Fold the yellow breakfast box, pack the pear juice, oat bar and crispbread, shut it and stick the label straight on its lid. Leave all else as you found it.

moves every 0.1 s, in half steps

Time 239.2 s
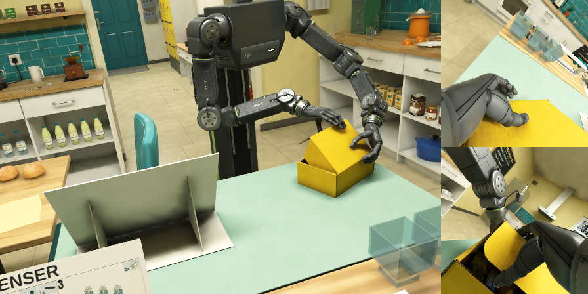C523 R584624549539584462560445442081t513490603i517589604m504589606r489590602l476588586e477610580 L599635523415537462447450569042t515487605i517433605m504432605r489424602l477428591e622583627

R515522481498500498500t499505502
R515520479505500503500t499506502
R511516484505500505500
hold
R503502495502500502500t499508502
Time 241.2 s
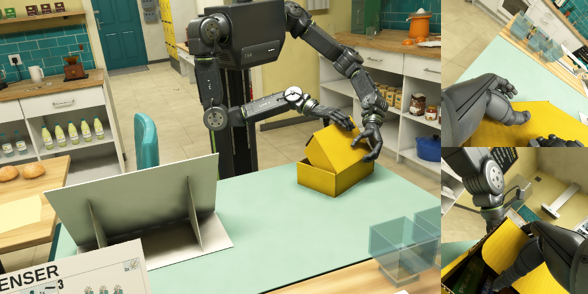C523 R589623543537586465562449440081t513486602i518588604m504583606r489582602l476584587e484609576 L599634523415536462448449568041t520486604i517432605m504432605r489431602l477430592e622583627

R499500496502500502500t500514504i500494502m500499500r500497500l500497502 Lt487506499
Rt500534505i499483503m500495500r500498500l501496502 Lt485506499
Rt501553500i499474503m500490500 Lt484506499
Rt502557494i499474501m500488500 Lt483507499
Rt502543490i500482499m500490499r500499500l500499501 Lt484506499
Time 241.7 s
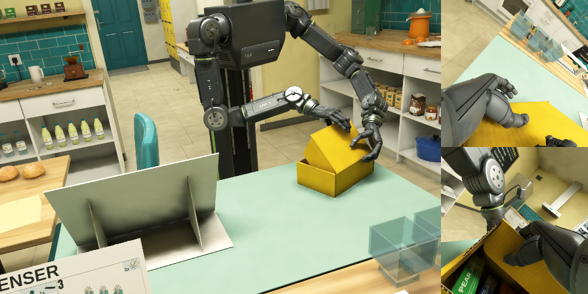C523 R589624542536587466562450439033t514524606i517565608m504573606r490580602l477581589e484609575 L599634523415536462447449568044t515488604i517432605m504432605r489432602l477430592e622583627

Rt503533482i500472490m500477496r500494500l500494502 Lt485506499
Rt501519489i500475491m500475496r500488500l500489502
Rt499504497i500485494m500483498r500484500l500485501 Lt489501498
Rt499500500i499492498m500496500l499489501 Lt491499498
Rt500503499i499499500m500502500r500502500l500502500 Lt492498499
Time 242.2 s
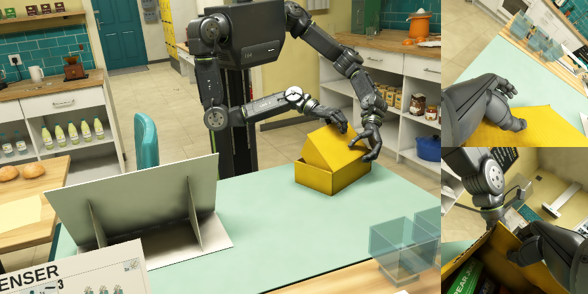C523 R590624542536587465562450440006t514534602i518552605m504551604r490564602l477565592e484609575 L599635523415537462447449568049t508494604i517432605m504432605r489432602l477430592e622583627

Rt500504499i500504501m500506500r500512500l500511499 Lt494498499
Rt500504499i500505501m500506500r500513500 Lt495497500
Rt500502499i500504500m500506500r500509500l500507499 Lt496497500
Rt500501499i500504500m500504500r500505500l500504499 Lt497497500
Rt500496500i500506500m500506501r500506500l500505498 Lt498496500
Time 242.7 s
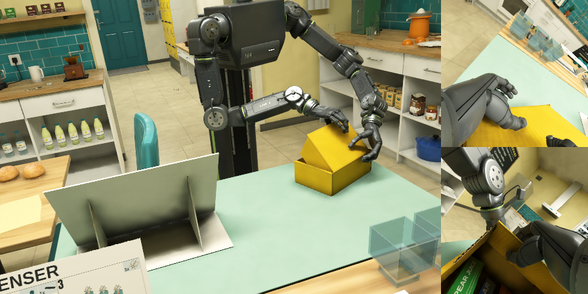C523 R589624542536587465562450439015t515531603i518558605m504560604r489578603l477578591e484609575 L599635523415537462447449568046t509491604i517432605m504432605r489432602l477430592e622583627

Rt499483501i500510500m500512501r500509500l500508496
Rt498473501i500514500m500516501r500508500l499510495 Lt499497499
Rt497465499i500516500m500519501r500508499l499506497
Rt498467496i500515500m500516501l499503498 Lt500499499
Rt499475495m500508500 Lt501500500
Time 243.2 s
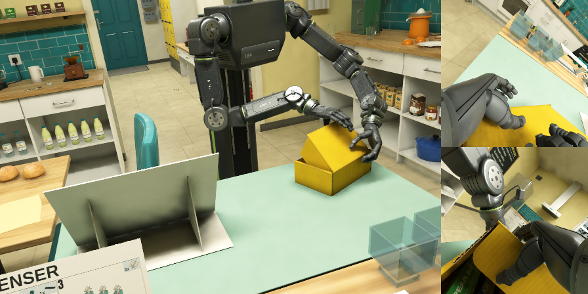C523 R589624542536587465562450439080t512489602i518580606m504583606r489590602l476587586e484609575 L598635523415537462447450569043t509488604i517432605m504432605r489432602l477430592e622583627

Rm500501500 Lt503501501
Rt499496498m500498499l500501500 Lt503501501
Rt499502501m500498500 Lt503501500
Rt500507502 Lt502501500
Rt500510503
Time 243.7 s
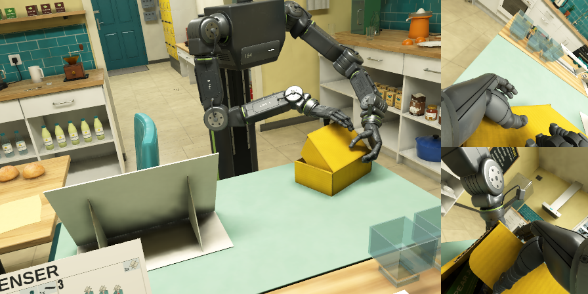C523 R589624542536587466562450439081t512484601i518582606m504582605r489590602l476588586e484609575 L598635523415537462447450569044t512489604i517432605m504432605r489432602l477430592e622583627

Rt500511502
Rt500511502l500499501
R491494508495500497500t500510502r500498500l500498501
R487488517493502493500t500509502r500497500l500497502 Lt499500500
R480482524490502492500t500508501r500496500l500497502
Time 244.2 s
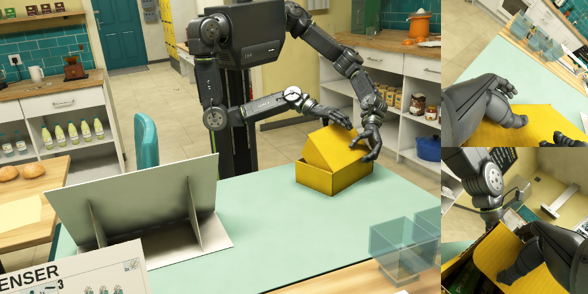C523 R588623543537585464561448440073t512497604i518582606m504582605r489588602l476586587e483610576 L599635523415537462447450569045t513489604i517432605m504432605r489432602l477430592e622583627

R478478526490502490500t500506501r500496500l500497502
R476478527490502490500r500496500l500497502
R478478524490502490500r500496500
R483486519492502491500t500500501
R490490512495502495500t500497501
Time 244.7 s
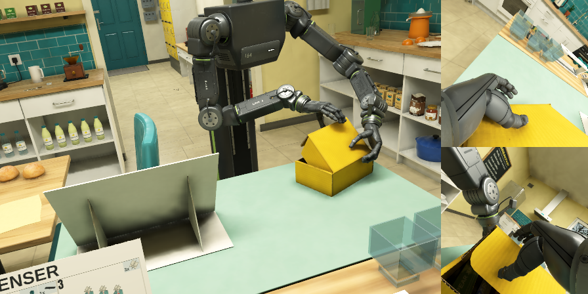C523 R585619548542580458557441443069t512500605i518582606m504582605r489582602l476582589e478610581 L599635523415537462447450569044t513489604i517432605m504432605r489432602l477430592e622583627

Rt500496500
Lt498501500
hold
R498500500
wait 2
R492500512490504492500t500495499i500505499m500506499r500506500l500504498e491500508
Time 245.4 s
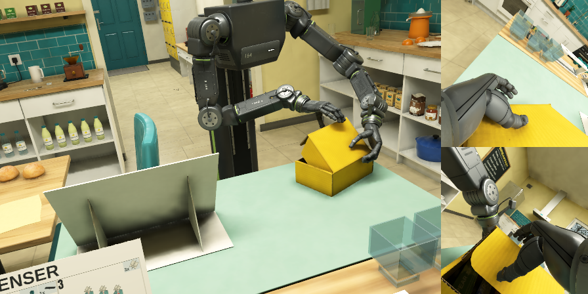C523 R585619548542580457556440443072t512497604i518582606m504582605r489582602l476582589e478610582 L599635523415537462447450569044t513489604i517432605m504432605r489432602l477430592e622583627

R486498523483506483500t500492499i500507499m500508500r500508500l500506497e482500522
R481502530475506476500
R479506528473502474500r500503500
R482514524473500474500i500501500
R487518517473500474500 Lt498501500
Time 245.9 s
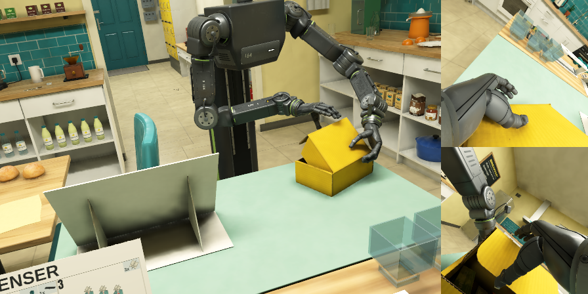C523 R582619552551567445545425451081t512489603i518589604m504590605r489590602l476588586e473610585 L599635523415537462447450569044t513489604i517432605m504432605r489432602l477430592e622583627

R493522507473498474500
R498520500475498476500
R502514498483498483500
Lt497501500
hold
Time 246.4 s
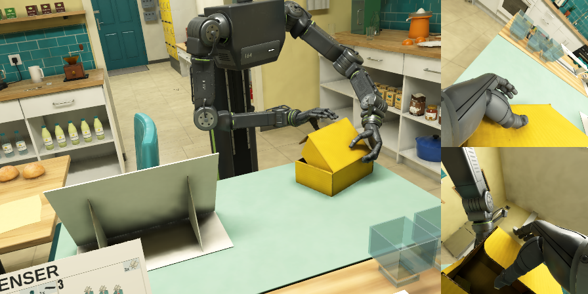C523 R582622552559550437534414463081t512489603i518589604m504590605r489590602l476588586e473610581 L599635523415537462447450568045t513489605i517432605m504432605r489432602l477430592e622583627

R498500500
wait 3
Lt497502500
R500494498
R503488495498500498500
R503484495
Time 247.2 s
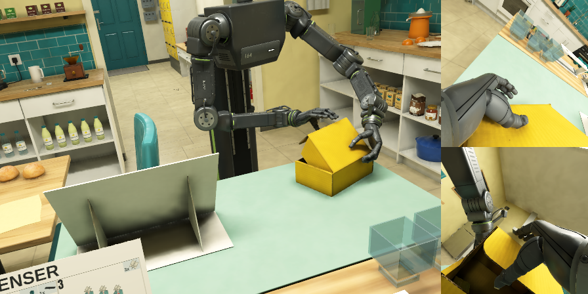C523 R582622552559550437534413464081t512489603i518589604m504590605r489590602l476588586e473610581 L599635523415537462447450568045t513489605i517432605m504432605r489432602l477430592e622583627

R500482502
R495480507500500500500
R492476510505500505500
R492474510512500510500t501502501
R493472507519500517500t501503501
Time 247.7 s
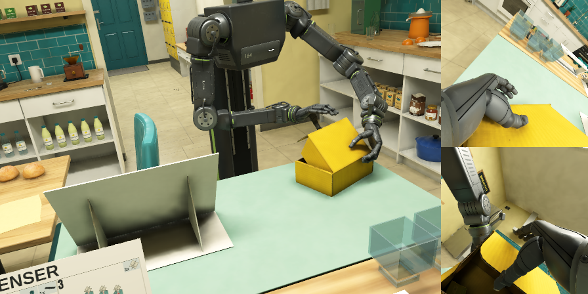C523 R582618552558552438536415462081t512487602i518589604m504590605r489590602l476588586e472610583 L599635523415537462447450568044t513489605i517432605m504432605r489432602l477430592e622583627

R497470505524500522500
R498468502527500526500t500504502
R500468500530500529500
R502470498532500529500t500504501
R504476497532500529500
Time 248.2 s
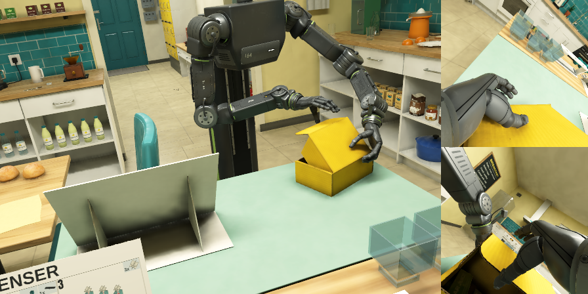C523 R582613553547572449549430447081t513489603i518589604m504590605r489590602l476588586e474610590 L599635523415537462447450568044t513489605i517432605m504432605r489432602l477430592e622583627

R504484497530500529500
R500498502529498527500t500503501 Lt496502499
R495516507529498527500
R494530509527498526500
R495538507522500522500t499500500
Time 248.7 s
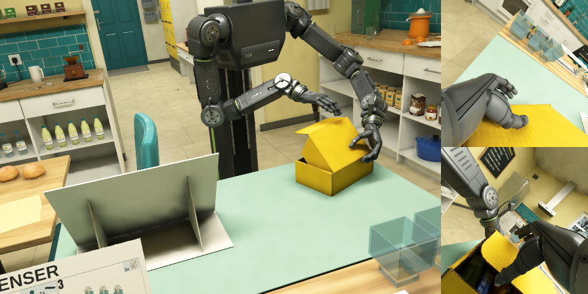C523 R581614554533588466560453436081t513492604i518589604m504590605r489590602l476588586e481610591 L599635523415537462447449568045t513490604i517432605m504432605r489432602l477430592e622583627

R497534505517500517500t499498500
R498522500
Rt500498500
hold
R498500500 Lt497501500
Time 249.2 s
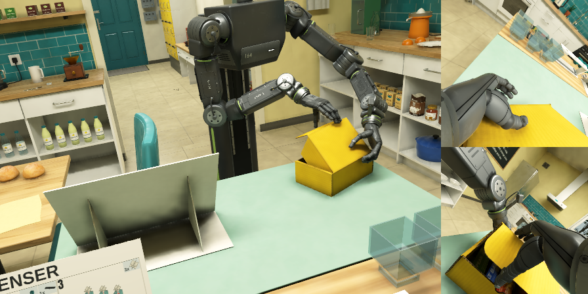C523 R581619554526593473563462433081t512490603i518589604m504590605r489590602l476588586e483610591 L599635523415537462447450568045t512490604i517432605m504432605r489432602l477430592e622583627

hold
Lt497501501
R500500500498500498500e498502488
R501502496493500493500e492502479
R503502493488500488500e486502470
R504504491485500486500e482500469 Lt498501500
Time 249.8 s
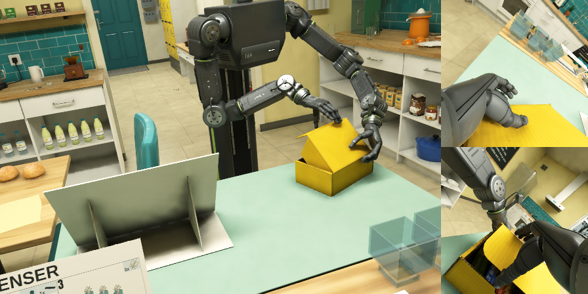C523 R582619554528591470562459434081t512489603i518589604m504590605r489590602l476588586e482610589 L599635523415537462447450568045t512490605i517432605m504432605r489432602l477430592e622583627

R504506491485500484500e483500473
R506510489483500483500 Lt498501499
R506514487483500483500
R508518486480500481500
R508520486483500483500
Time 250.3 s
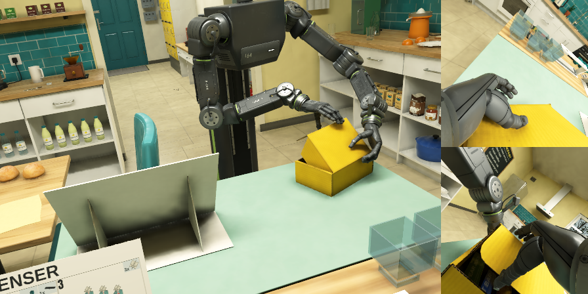C523 R583621551537584460557445439081t513488603i518589604m504590605r489590602l476588586e479610585 L598635523415537462447450568045t512490604i517432605m504432605r489432602l477430592e622583627

R510522486485500486500t500502501
R511524484t500503501 Lt499501500
R513524481498500498500t500504501
R515524479505500505500
R515524479512500510500t500503501 Lt499500500
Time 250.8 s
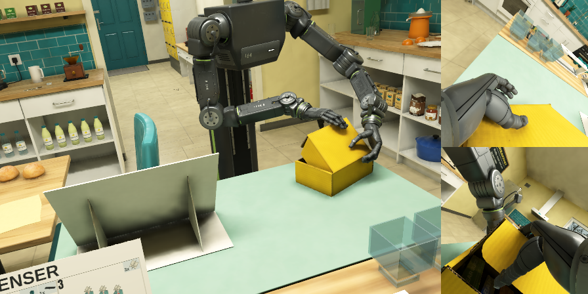C523 R586626547541579455554439442081t513490603i518589604m504590605r489590602l476588586e479610584 L599635523415537462447450568045t512490604i517432605m504432605r489432602l477430592e622583627

R513520481514500512500
hold
hold
hold
Rt500501500
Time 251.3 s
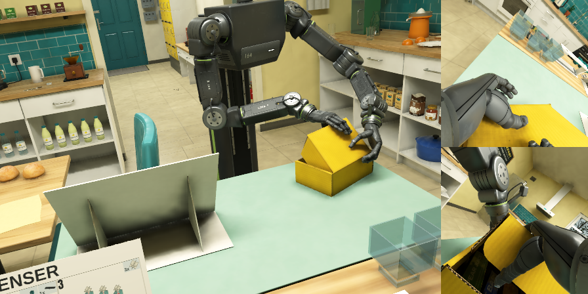C523 R588628545537584460557446439081t513490604i518589604m504590605r489590602l476588586e483610582 L599635523415537462447450569045t512490604i517432605m504432605r489432602l477430592e622583627

hold
hold
R498490500505500503500t500499500
R500478500507500507500
R503470495
R506466491500500502500t500502500
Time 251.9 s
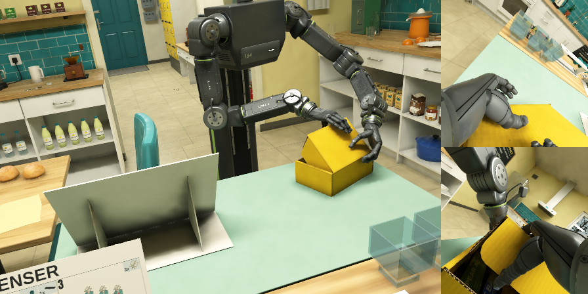C523 R588626545535586463559449437081t513488603i518589604m504590605r489590602l476588586e484610582 L599635523415537462447450569045t512490604i517432605m504432605r489432602l477430592e622583627

R508464488497500496500
R506466489493500493500 Lt498500501
R504476491493500493500t500505501
R503488493 Lt495502500
R498506500497500496500t499505502 Lt493503500
